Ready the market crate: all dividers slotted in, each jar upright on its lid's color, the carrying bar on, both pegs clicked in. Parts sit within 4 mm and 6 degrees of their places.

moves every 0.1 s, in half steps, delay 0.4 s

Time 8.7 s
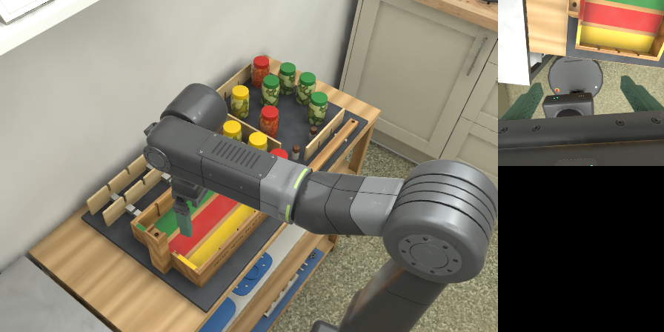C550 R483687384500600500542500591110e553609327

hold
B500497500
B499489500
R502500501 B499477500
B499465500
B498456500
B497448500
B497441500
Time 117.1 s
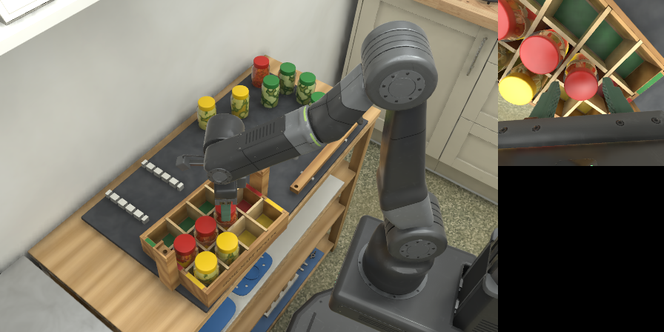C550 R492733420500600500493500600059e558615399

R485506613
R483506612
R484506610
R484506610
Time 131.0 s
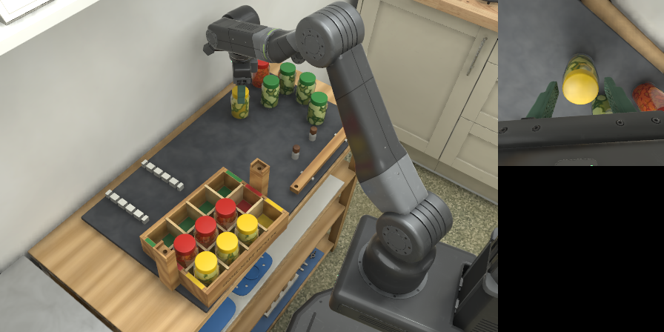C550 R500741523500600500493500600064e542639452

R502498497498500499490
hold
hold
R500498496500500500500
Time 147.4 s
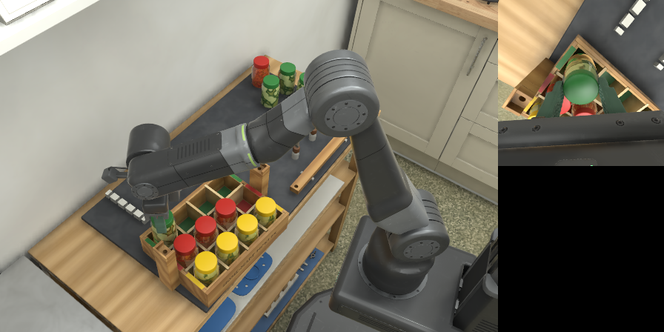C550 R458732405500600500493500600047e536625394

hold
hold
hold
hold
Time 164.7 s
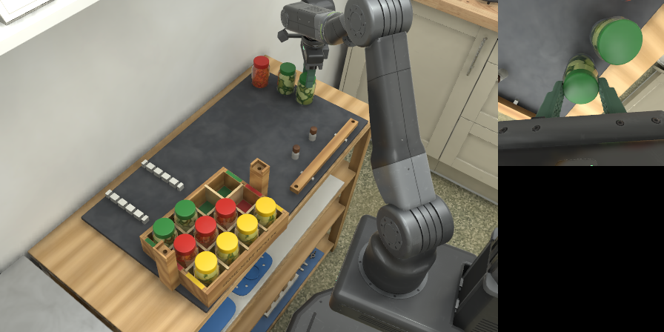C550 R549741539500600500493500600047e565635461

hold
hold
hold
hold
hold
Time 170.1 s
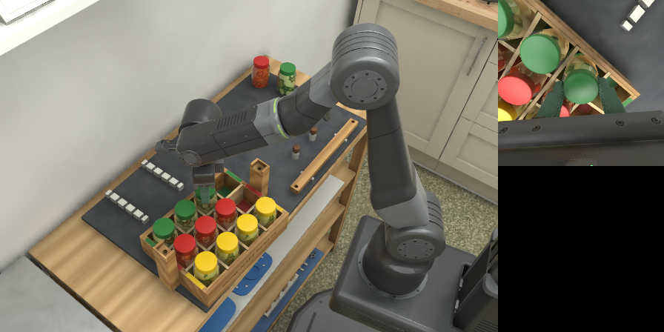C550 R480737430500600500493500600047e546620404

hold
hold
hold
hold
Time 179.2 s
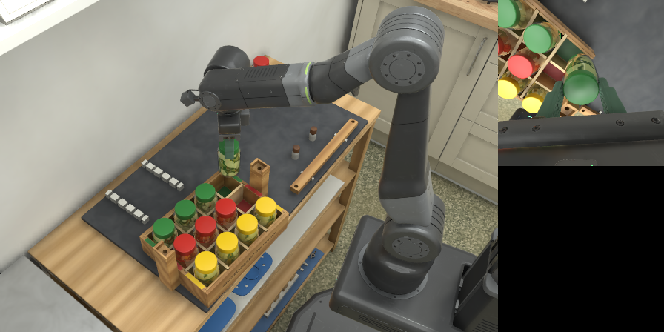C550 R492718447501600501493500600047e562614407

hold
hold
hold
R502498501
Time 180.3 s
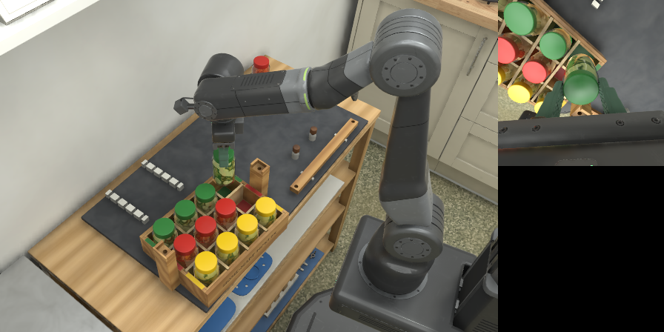C550 R490718443500600500493500600047e562614405

R501570498
R503562499
R503546499
R503524499
R503510499500500500511
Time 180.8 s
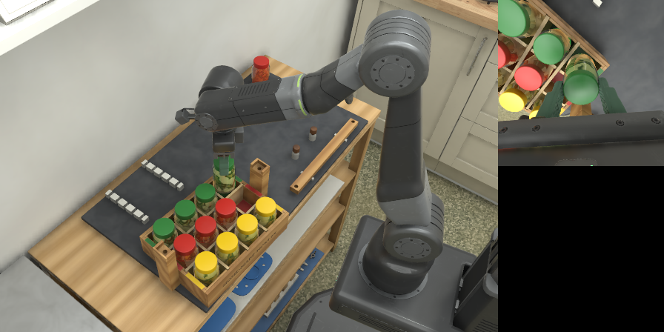C550 R490727443500600500493500600047e557616407

hold
hold
hold
hold
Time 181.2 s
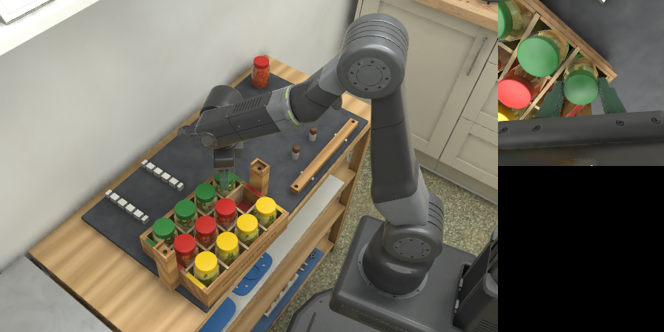C550 R490738443500600500493500600047e551618409

hold
R503464499
R503432507500500500514
R510428534
R516444566
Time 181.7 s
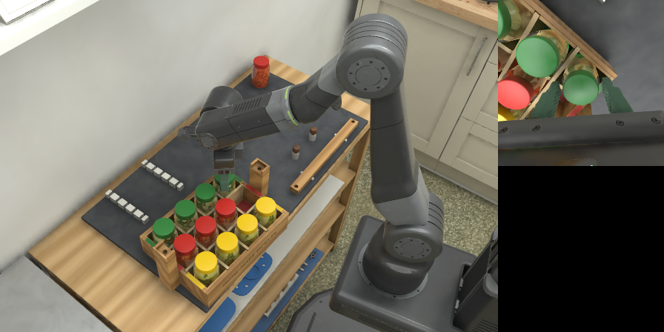C550 R491739443500600500493500600058e550618409

R520470590
R523492599
R524504602
R524504602502500501500
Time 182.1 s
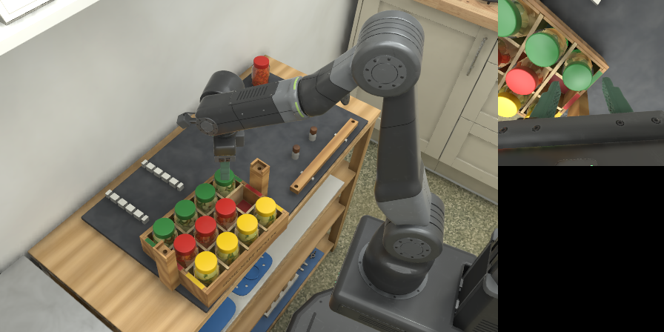C550 R491728446500600500493500600064e556616408

R522504601
R525504600
R525502600
R524502602
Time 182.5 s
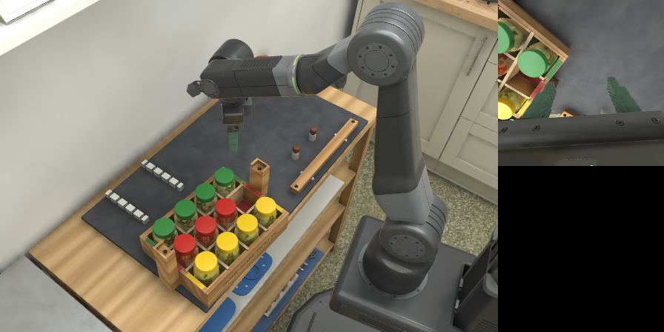C550 R496725466500600499493501600072e556617416

R522504601
R523504599
R523502599
R523502599
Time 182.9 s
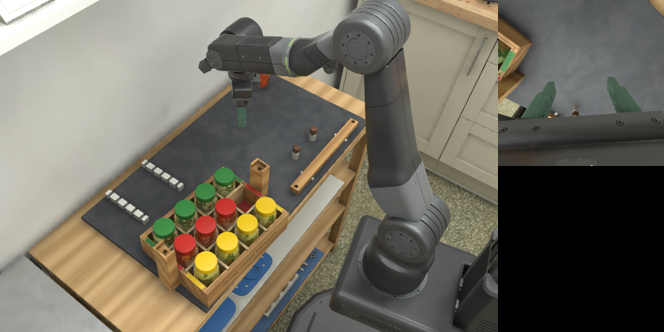C550 R501726491500600500493500600072e552623430

R523504599
R525504600
R524502602
R522502601
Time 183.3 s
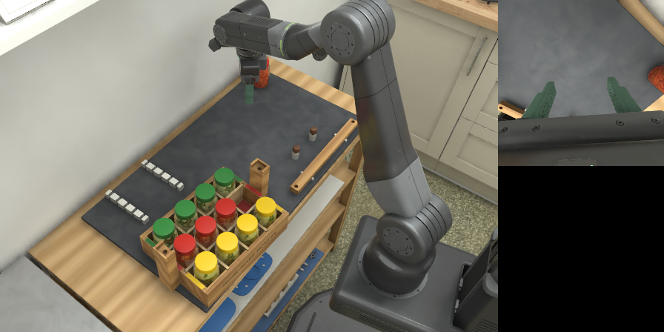C550 R505727511500600500493500600072e550628440

R522502598
R521502595
R519502580
R517502560
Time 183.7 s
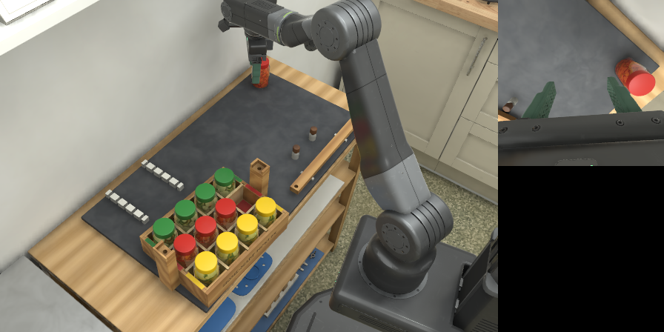C550 R510728533500600500493500600072e549637455

R509498531
R504498509
R499498497
hold
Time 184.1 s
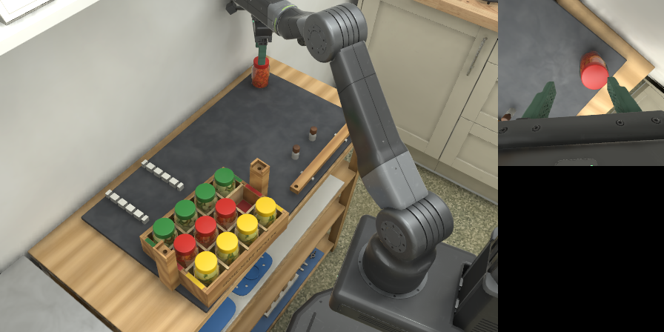C550 R514729554500600499493501600072e547650469

hold
hold
hold
hold
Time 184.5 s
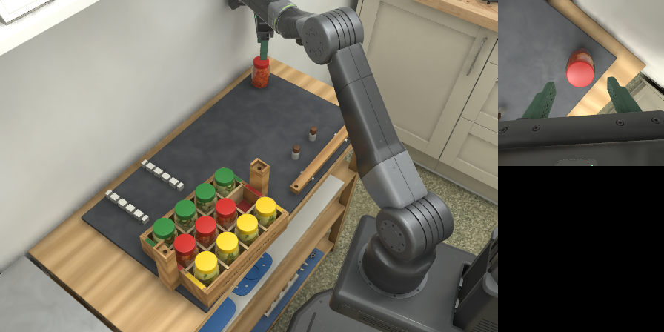C550 R515729558500600500493500600072e547654472

R500496496
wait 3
R499528497500500500492
R500556496
R499560497
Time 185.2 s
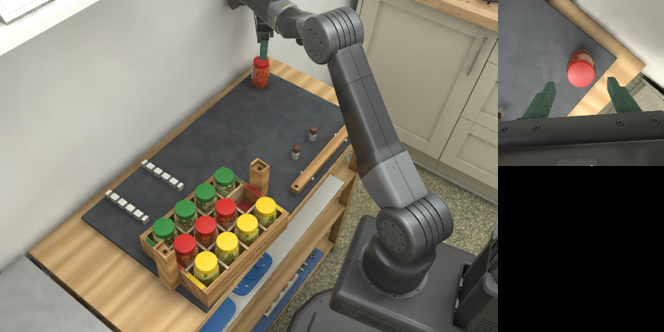C550 R515728558500600500493500600072e547654472

R501544498
R502524497
R502506497
hold
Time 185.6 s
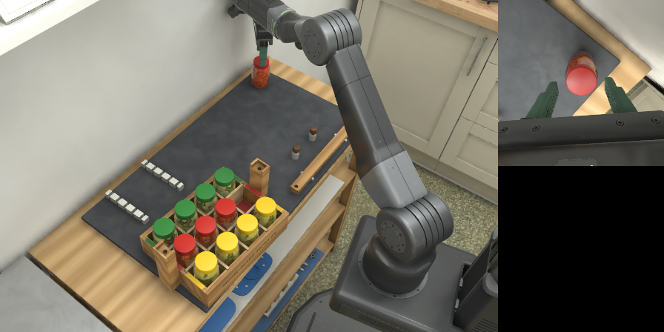C550 R515736558500600500493500600064e547655473

R501496498500500500460
R501498498500500500460
R501498498500500500460
hold
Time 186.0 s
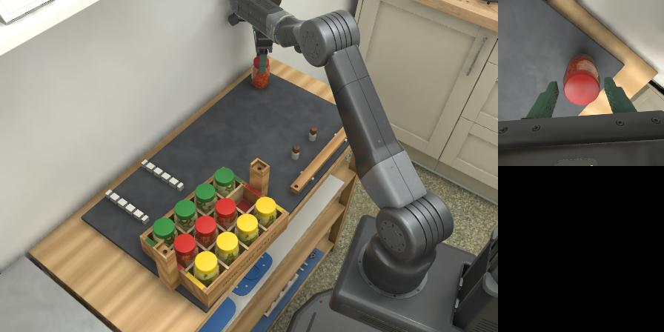C550 R515741558500600500493500600064e546657474

hold
R499498497500500500460
R500498496500500500490
R500498496502500501490
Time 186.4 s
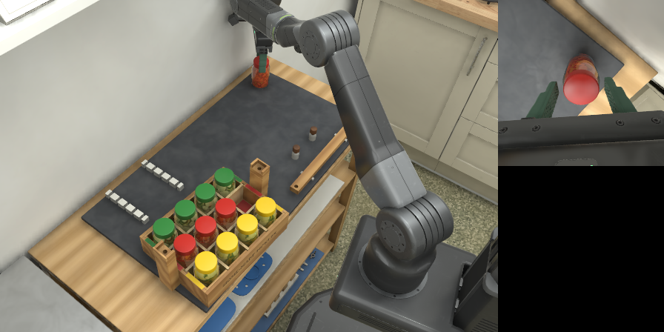C550 R515741558500600500493500600061e546657474

R502498497500500500490
R501498498500500500500
hold
hold
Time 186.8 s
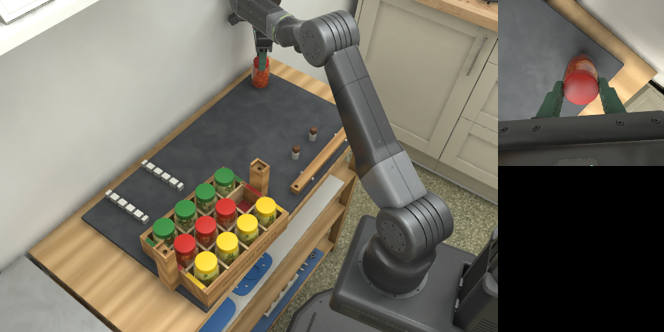C550 R515741558500600500493500600047e546657474

hold
R499474497
R499446497
R501414494
R502400485
R497406456
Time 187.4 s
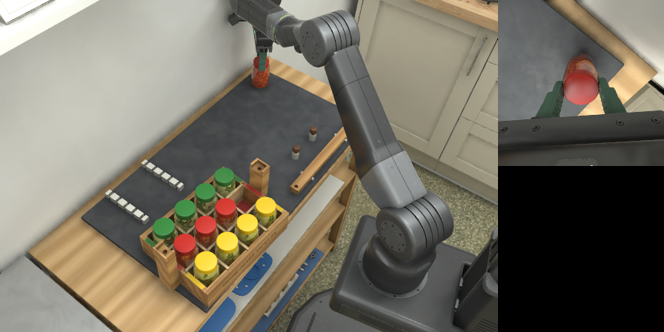C550 R515741558500600500493500600047e546657474

R493430423
R491454400
R489470392
R488478389
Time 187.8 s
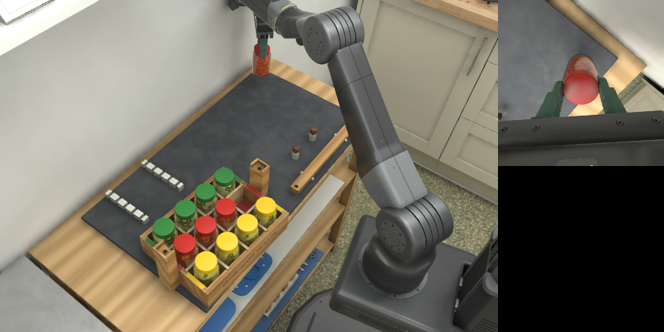C550 R515726557500600500493500600047e548652471

R491478389
R491478389
R489478388
R489478388
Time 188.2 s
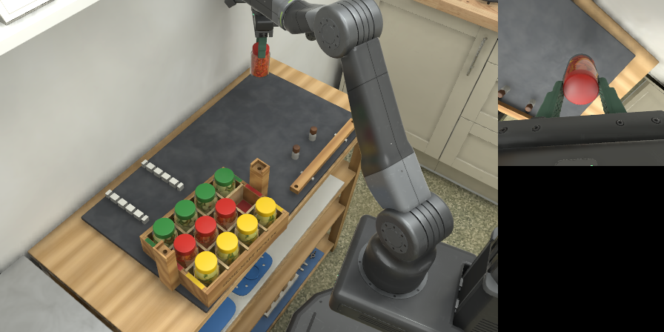C550 R513715538500600501493499600047e551636455

R491478389
R491478389
R489478388
R489478388
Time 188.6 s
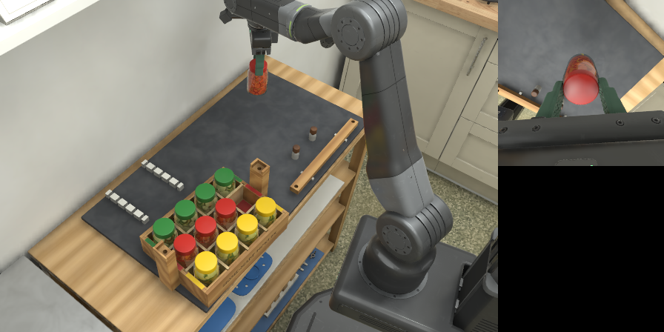C550 R511711514500600501493499600047e556624438

R491480389
R490480390
R490478390
R488478389
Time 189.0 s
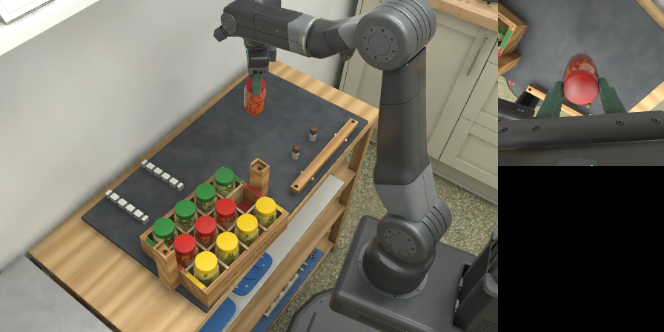C550 R508707490500600501493499600047e563616422

R489480388
R489480388
R489484392
R492510403
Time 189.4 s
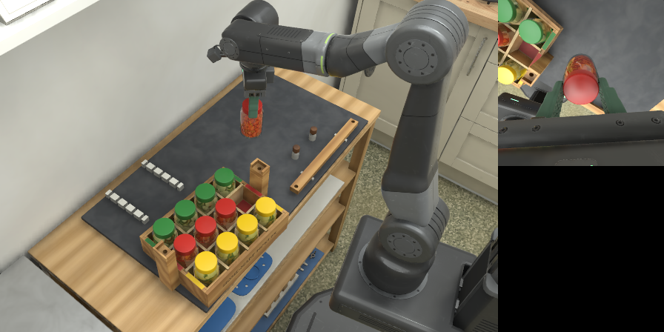C550 R506704466500600501493499600047e571612409

R493540420
R493558454
R498560485
R500538500
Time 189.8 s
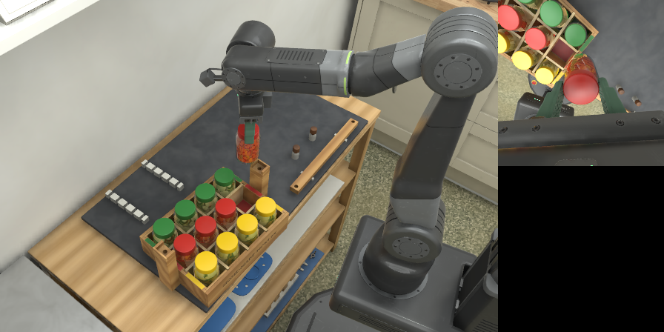C550 R504700443500600501493499600047e580610401

hold
hold
hold
hold
